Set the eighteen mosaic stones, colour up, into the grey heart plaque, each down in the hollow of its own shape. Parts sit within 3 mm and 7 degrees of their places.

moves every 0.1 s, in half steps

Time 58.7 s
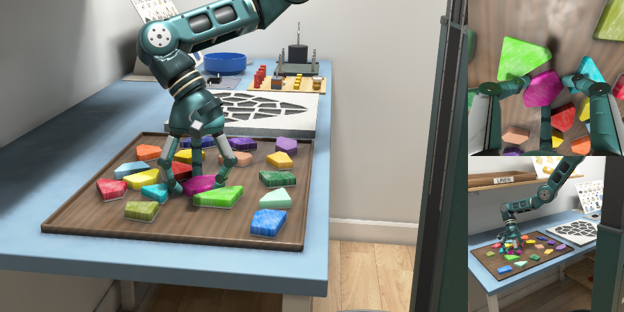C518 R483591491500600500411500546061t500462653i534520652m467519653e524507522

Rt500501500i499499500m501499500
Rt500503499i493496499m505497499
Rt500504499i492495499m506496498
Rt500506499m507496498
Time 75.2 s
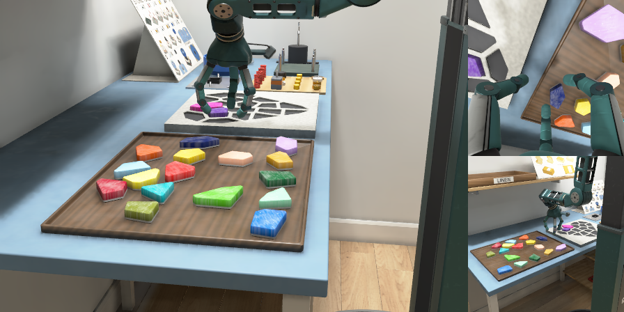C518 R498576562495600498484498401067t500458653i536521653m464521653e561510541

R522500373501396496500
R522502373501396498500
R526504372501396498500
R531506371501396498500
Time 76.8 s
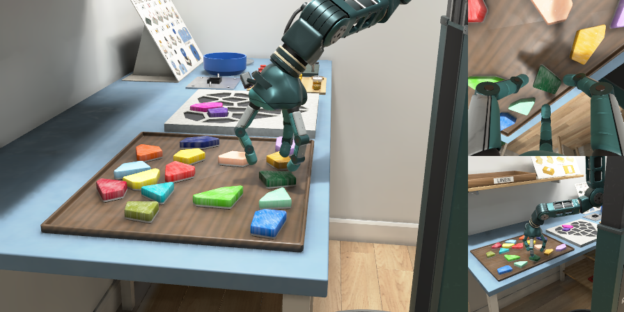C518 R518582498500600500600500507067t500458653i536521653m464521653e577509549

R500528500
R500534500500502500500t500505500
R501532498500502500500t500505500i496497500m505497500
R501524498t500505500i496497500
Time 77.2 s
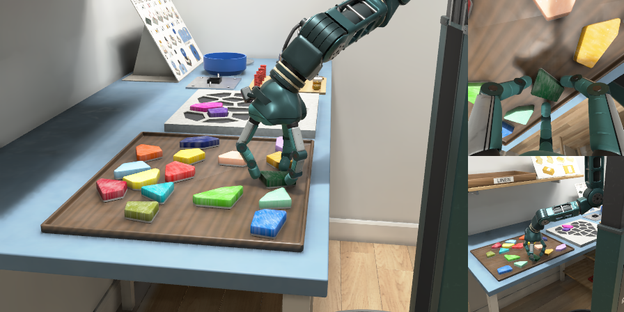C518 R518589498500600500600500505055t500465653i531518653m469518653e576510547

R500516500t500505500i496497500m505497500
Rt500505500i496497500m505497500
Rt500505500i496497500
Rt500501500i496497500m505497500
Rt500502499i498499499m502499499
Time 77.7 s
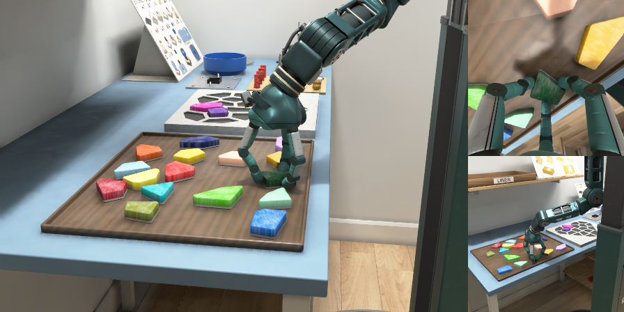C518 R518591498500600500600500505045t500469653i527516653m474515653e575510546

Rt500505498i494496498m506496498
Rt500507498i493496497m507496497
Rt500506498
R500498500
R500488500
R500476500
R499466504500502500500
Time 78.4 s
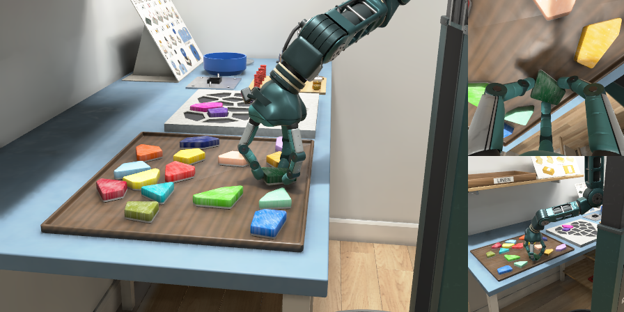C518 R518588498500600500600500505044t500470652i527515652m474515652e576510547

R495458511500508500500
R481460534500528500500
R469464562500548500500
R462474591500570500500
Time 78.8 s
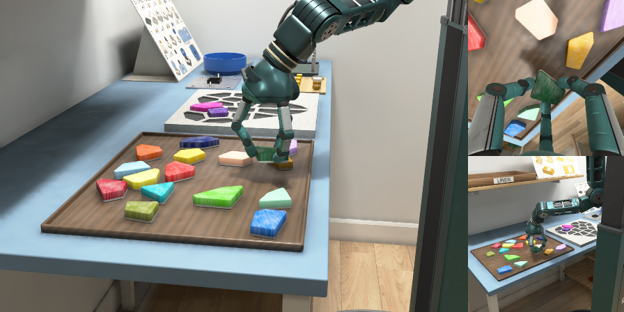C518 R514580505500600499599500485044t500470652i527515652m474515652e578509548

R459482613500586500500
R466488626502594499500
R474492628502596499500
R485494625502598501500
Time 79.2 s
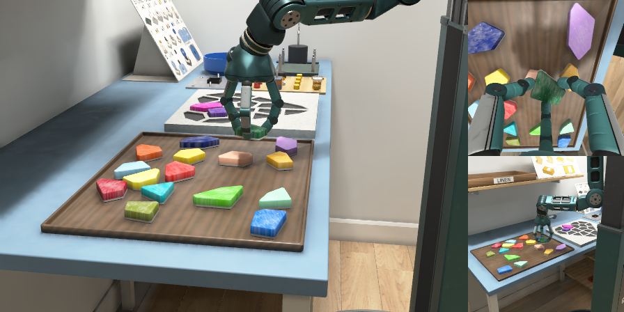C518 R507577531501600499568499427044t500470652i527515652m474515652e579509544

R494496624504598501500
R505498621504596499500
R511498616502596499500
R516498612502596499500
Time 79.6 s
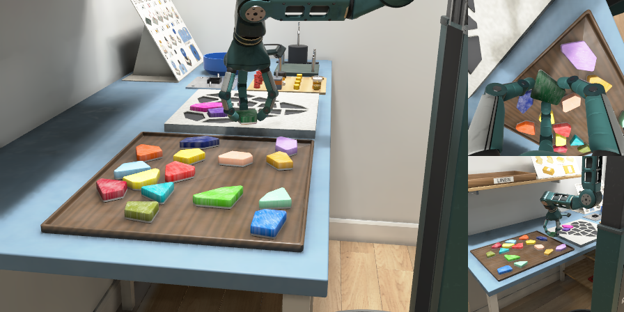C518 R508576557500600498503498400044t500470652i527515652m474515652e574510540

R521498611502596499500
R524500608502598499500
R527502604502598499500
R530502601503596497500
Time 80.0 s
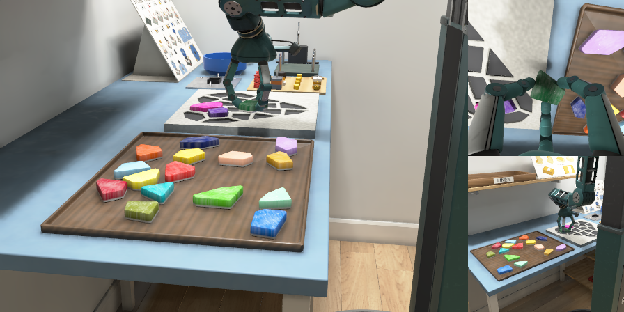C518 R513576580499600499436498423044t500470652i527515652m474515652e563510542

R530504601502596499500
R528504607504596501500
R527502611505594504500
R529504603503590503500
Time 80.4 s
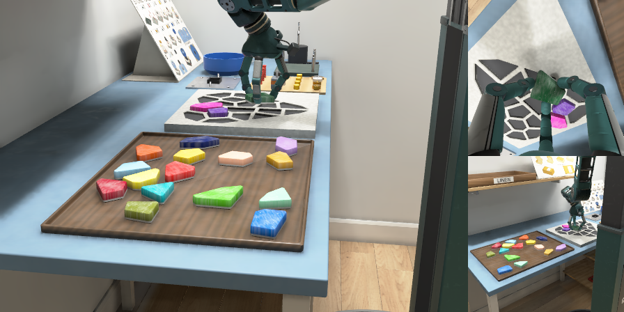C518 R519577602497600501401497484044t500470652i527515652m474515652e552507556

R537506586500584500500
R534506554497562497500
R526504525495540494500
R515502507497520495500
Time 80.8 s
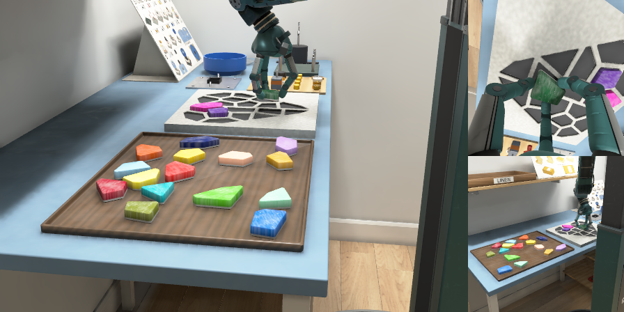C518 R526579615499600500405499531044t500470652i527515652m474515652e547502570

hold
R500500500
hold
hold
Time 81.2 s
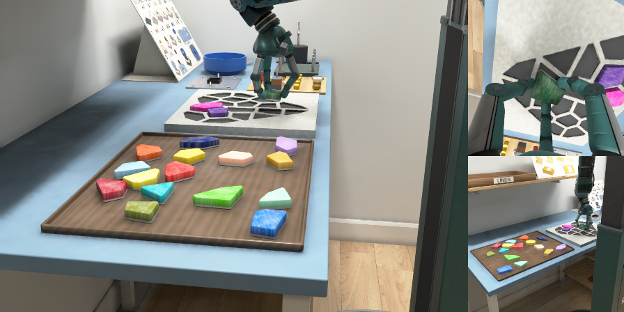C518 R527579615500600500406500534044t500470652i527515652m474515652e547501571

hold
R500512500
R500522500499500502500
R498526499
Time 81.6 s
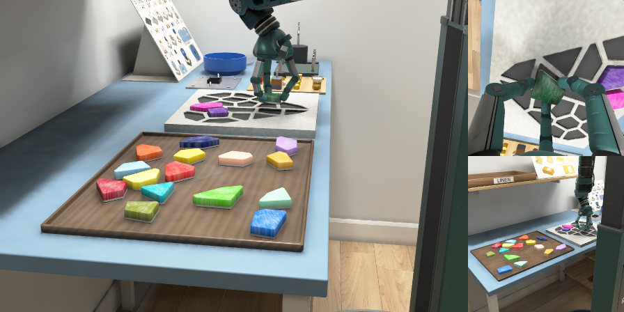C518 R527582615500600500406500534044t500470652i527515652m474515652e547500572

R500526500
R500522500
R500516500
R500512500
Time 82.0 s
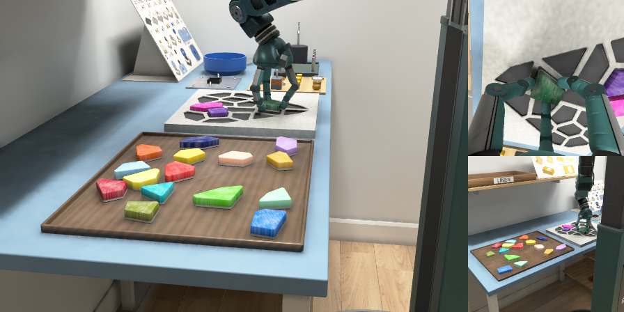C518 R527587616500600500406500534044t500470652i527515652m474515652e545499574

R500508500
hold
hold
Rt500503499i495497498m505498498
R500500500500498500500t500501500i498499500m502499500
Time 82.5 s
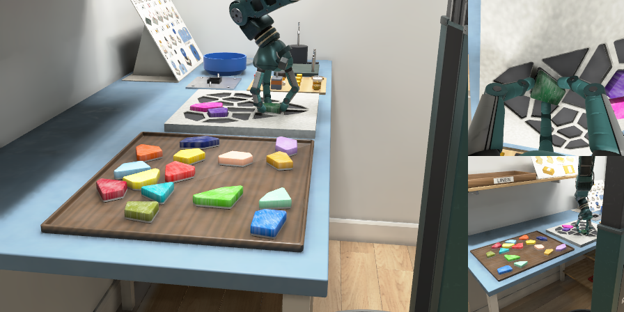C518 R527588616499600500406500534044t500470652i527515652m474515652e545499575

Rt500499500i501500500m499500500
Rt500499500i501501500m499501500
R500498500t500498500i502501500m498501500
R500494500t500498500i502501500m498501500
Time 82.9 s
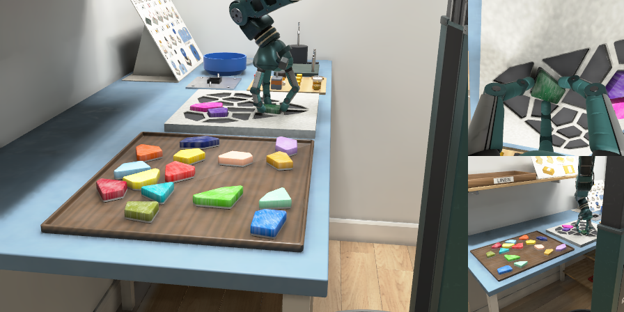C518 R527587616499600500406499533047t500469652i528516653m473516652e545499574

R501486498t500494500i505503500m495503500
R498478493502496501500t500489500i509505500m490506500
R489468488508488507500t500487500i511506500m488507500
R482458478515478513500
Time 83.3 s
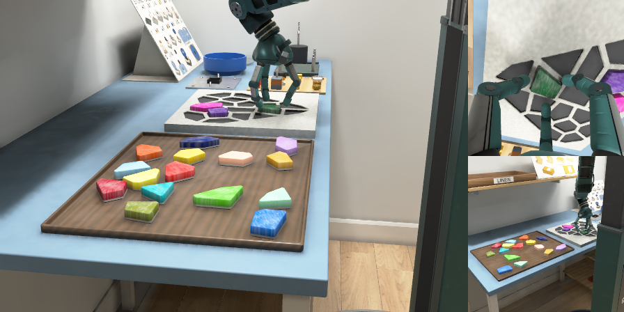C518 R525583615497600503404497529066t500458653i536521653m465520653e548502569

R478458447518464516500
R479462418519452514500
R488474388514444508500
R498488363507442504500
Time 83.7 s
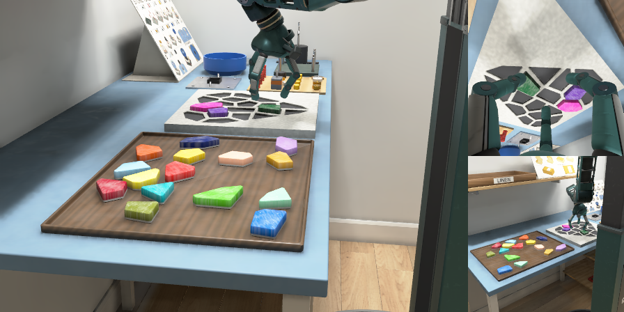C518 R521575599486598512401486496076t500454653i540523653m460523652e561509547

R504498355501438498500
R508504356497434495500
R510510365496432493500
R513516374497432491500
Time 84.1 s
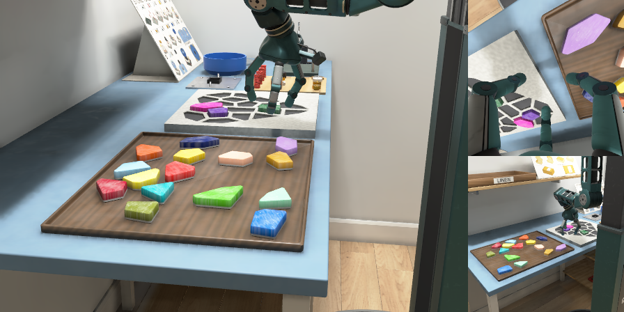C518 R522575568485599505413489451076t500454653i540523653m460523652e578510537

R519522389495436488500
R525528405496444484500
R527528431499460483500
R525524458500476485500
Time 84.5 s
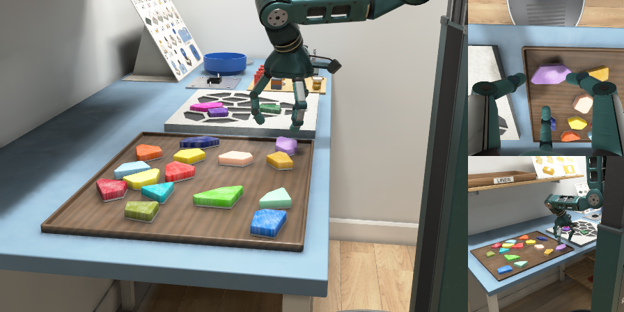C518 R528580548495600500438497421076t500454653i540523653m460523652e584509541

R517516480499488489500
hold
R501502498
hold
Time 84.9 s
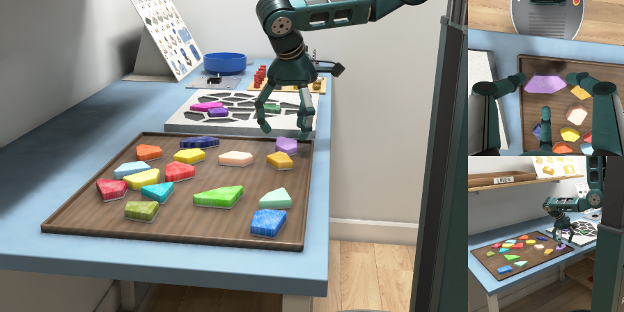C518 R530582545500600500442500418076t500454653i540523653m460523652e583509542

hold
R501514498t500502500i498499500m502499500
R501528498t500505500i496497500m504497500
R501532498t500505500
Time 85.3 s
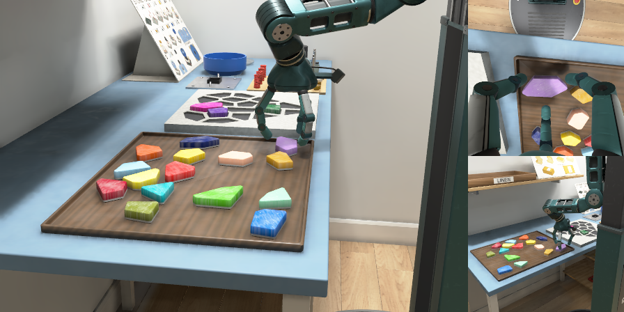C518 R530586545500600500442500418071t500456653i538522653m462522653e582509542

R500530500t500505500i495497500m504497500
R500524500t500505500i495497500m504497500
R500516500t500505500i495497500m504497500
Rt500505500i495497500m504497500
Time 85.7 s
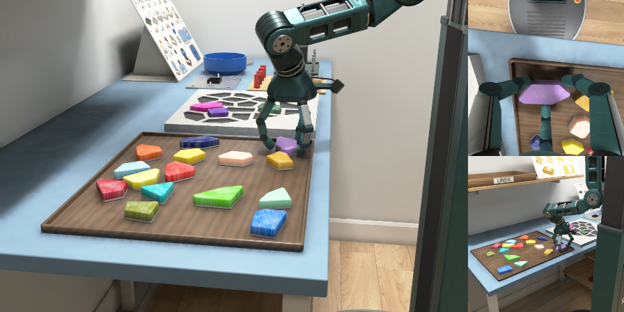C518 R530591545500600500442500418060t500462653i533519653m466519653e581509542

R500502500t500505500i495497500m505497500
Rt500505500i495497500m505497500
Rt500500499i495497500m501500500
Rt500503499i497498499m503498499
Rt500506498i493496497m507496497
hold
R500498500m507496498
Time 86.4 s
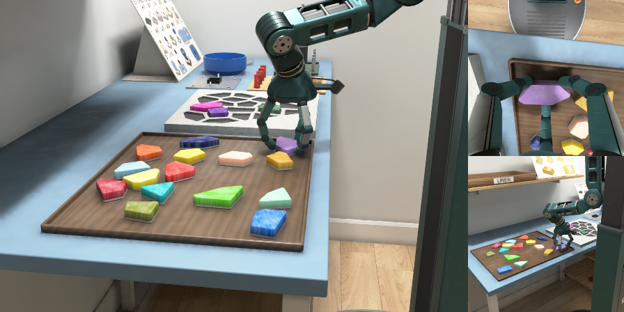C518 R530591545500600500442500418053t500464652i529517653m469518652e580509542

R500488500
R498474501
R489462501499498504500
R477450506500496508500
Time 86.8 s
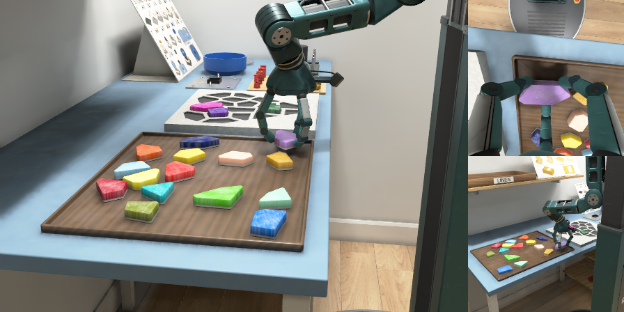C518 R529586545499600500443499418053t500465652i529517652m469518652e582509542

R458440523501494511500
R440434545503492511500
R433430570506492506500
R433432589509492498500
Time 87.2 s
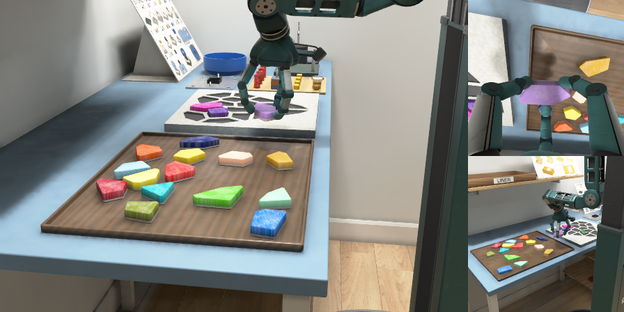C518 R517572554492600501448497415053t500465652i529517652m469518652e579510540

R441436599511492491500
R444438602510492486500
R441440599508490486500
R435444597506486487500
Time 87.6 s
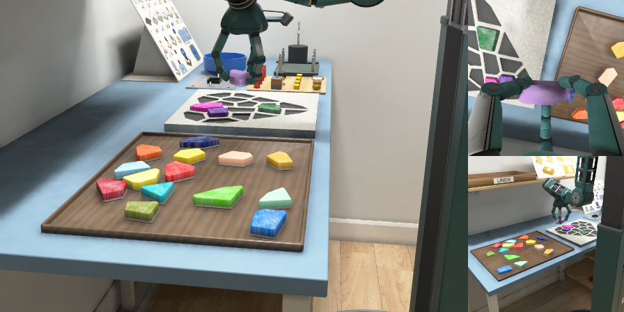C518 R505558576500600506453506412053t500465652i529517652m469518652e561510542

R431452590505482491500
R431460582506480495500
R446472561507484498500
R466482538504490499500
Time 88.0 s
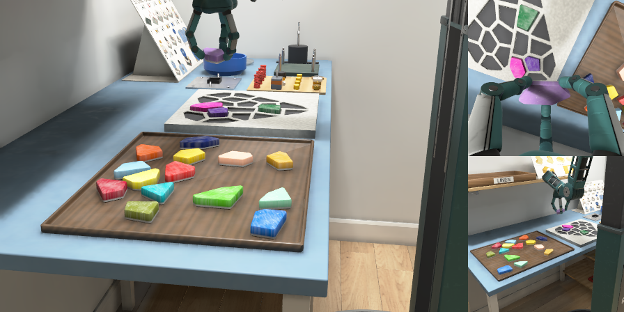C518 R492550593504599510465511407053t500465652i529517652m469518652e544506549

R483490516502494501500
hold
hold
R500500500m506495499
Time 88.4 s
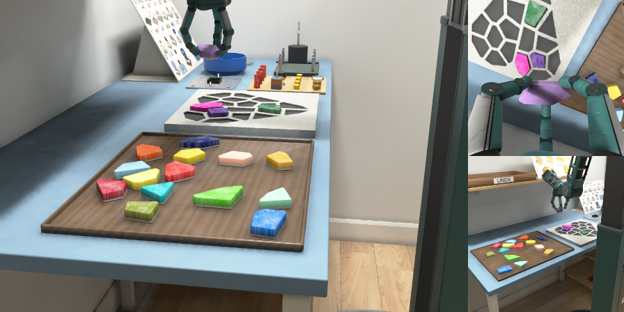C518 R490549595504599510468511406053t500465652i529517652m469518652e542505550

Rm506495499
Rm506495498
Rm506495498
Rm506494498
R501500498m506495498
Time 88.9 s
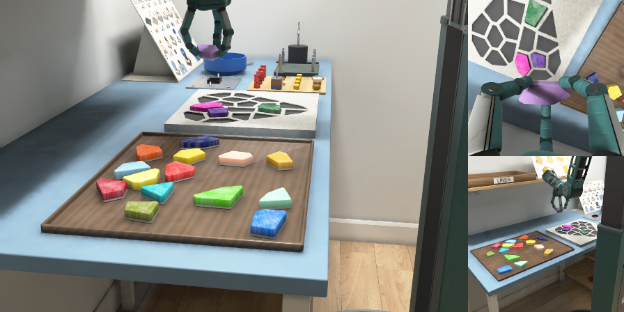C518 R489549596504599511468511406053t500465652i529517652m469518653e542505550

R501506498i495497499m506495498e501508498
R500520500m506494498e500522500
R500534500m506494498e500536500
R500546500m506494498e502542499
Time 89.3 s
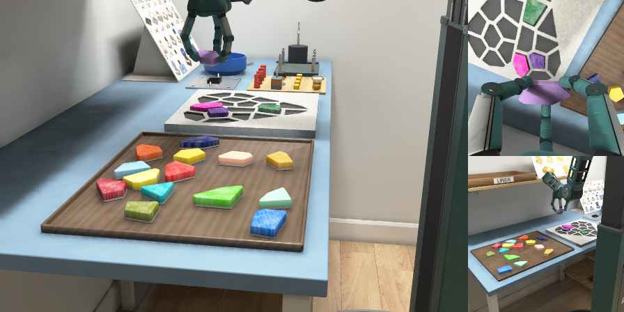C518 R489553595504599511468511406053t500465652i529517652m469518653e543509550

R500552500m506494498e502542499
R500546500m506494498e502542499
R500542500m506494498e500542500
R500540500m506494498e500542500
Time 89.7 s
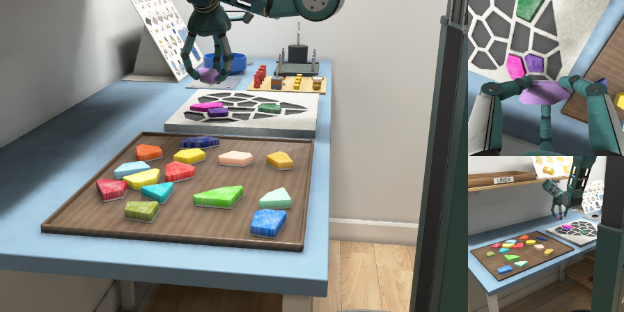C518 R489564595504599511468511406053t500465652i529517653m469518653e543518550

R500540500m506494498e500542500
R500540500m506494498e500542500
R500540500m506494498e500542500
R500538500m506494498e500542500
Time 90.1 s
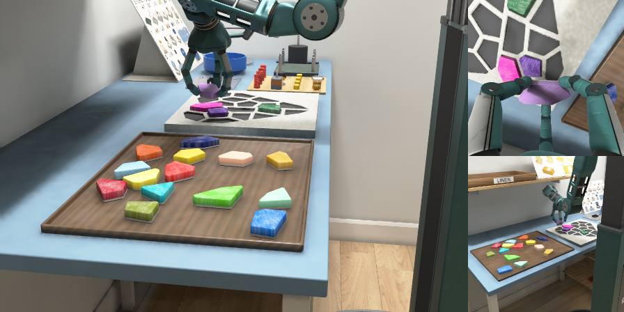C518 R489572595504599511468511406053t500465652i529517653m469518653e543528550

R500534500m506494498e500542500
R500524500m506494498e500538500
Rm506494498
Rm506494498
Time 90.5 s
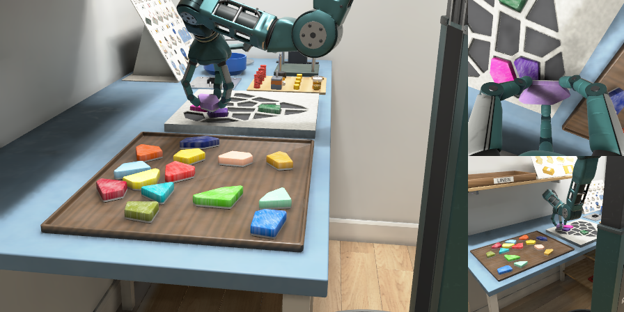C518 R489579595504599511468511406053t500465652i529517653m469518653e542535550

Rm506494498
Rm506494498
Rm506494498
Rm506494498
R494500505m506494498
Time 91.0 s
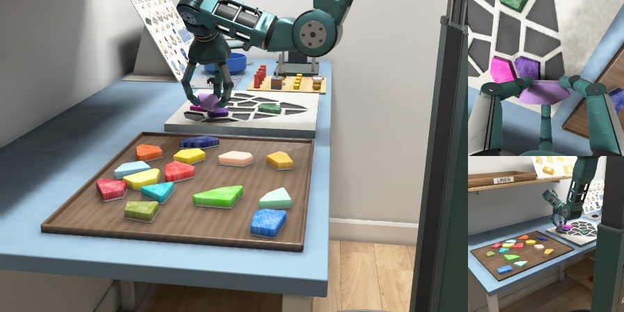C518 R489579595504599511468511406053t500465652i529517653m469518653e542535550

R488500511502500501500m506494498
R473498525502502501500m506494498
R460498536m506494498
R460500534m506494498
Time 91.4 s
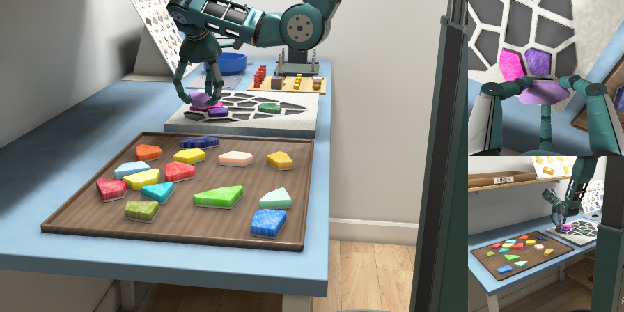C518 R483579601504599511467512406053t500465652i529517653m469518653e537532553

R472502523m506494498
R486500512m506494498
Rm506494498
Rm507494498
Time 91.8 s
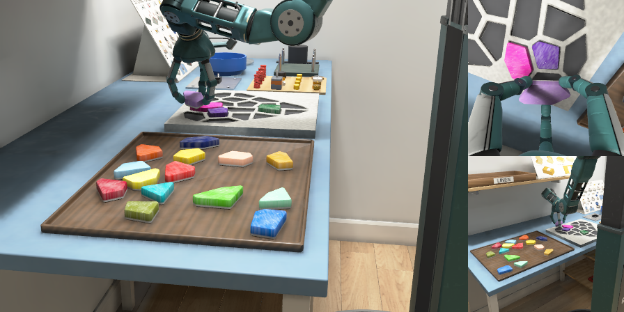C518 R480579604504599511467512406053t500465652i529517653m469518653e533530555

Rm507494498
Rm506494498
Rm506494498
Rm506494498
Rm506494498
R501500498m506494498
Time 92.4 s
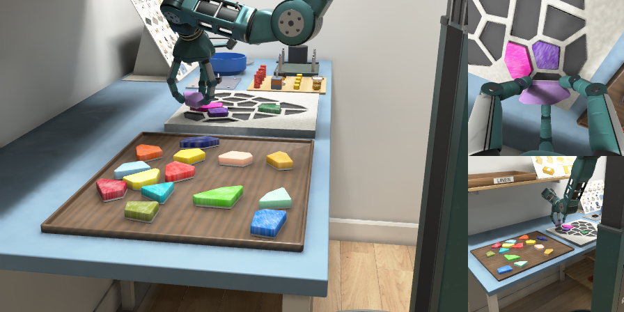C518 R480579604504599511467512406053t500465652i529517653m469518653e533530555

R501512498m506494498
R502522499498500501500m506494498
R502528499m506494498
R501526498m506494498
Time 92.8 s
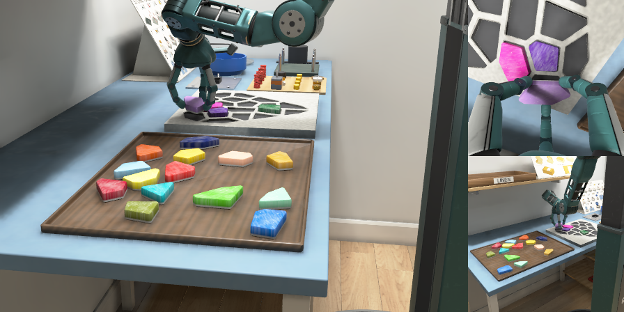C518 R480583603503599510467511406053t500465652i529517653m469518653e533530555

R500522500m506494498
R500516500m506494498
R500510500m506494498
R500506500m506494498
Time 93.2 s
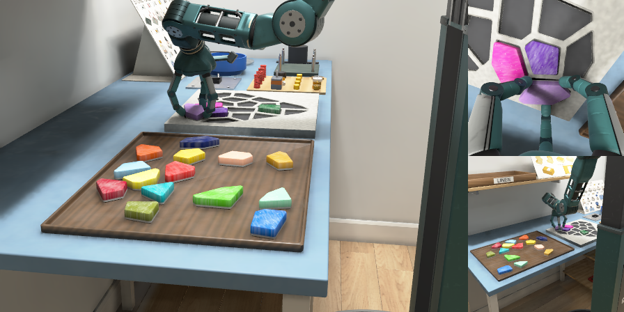C518 R480587603503599510467511406053t500465652i529517653m469518653e534530555

Rm506494498
Rm506494498
Rm506494498
Rm506494498
R500502500t500504499i496498499m505495498
R500502500500498500500t500501500i499499500m502498500
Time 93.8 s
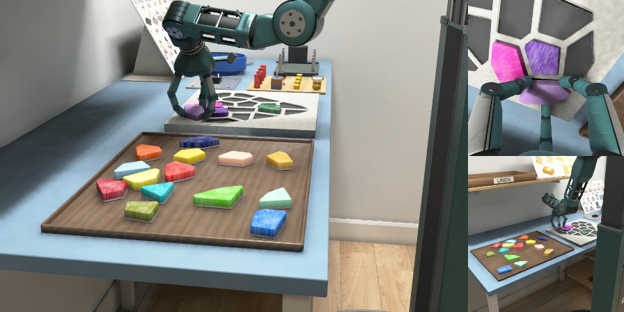C518 R480587603503599510467511406053t500465652i529517652m469518652e533530555

Rt500499500i501500500m499500500
Rt500499500i501501500m499501500
Rt500498500i502501500m498501500
R500498500t500498500i503502500m497502500
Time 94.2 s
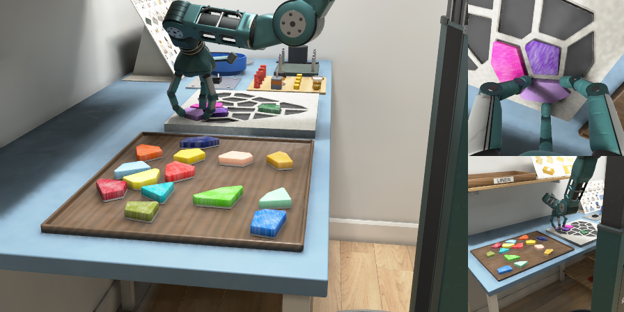C518 R480587603503599510468511406056t500463653i530517652m468518652e534530555

R501494498t500494500i507504500m494504500
R499486496500498500500i507504500
R495478488500494500500i505503500m497502500
R484470462498486499500i502501500
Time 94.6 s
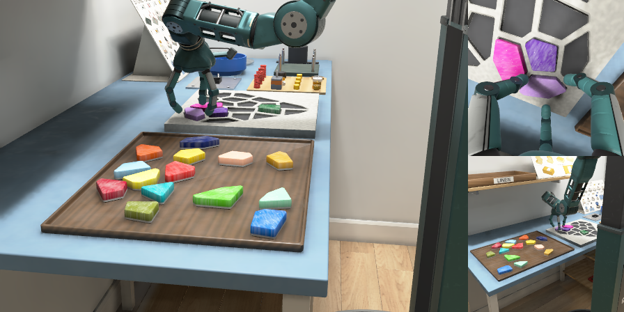C518 R480584601503599510471510405069t500457653i537521652m463521652e534530554

R473466431498474501500
R460468398496460501500
R453472371494452500500
R451482360494450500500
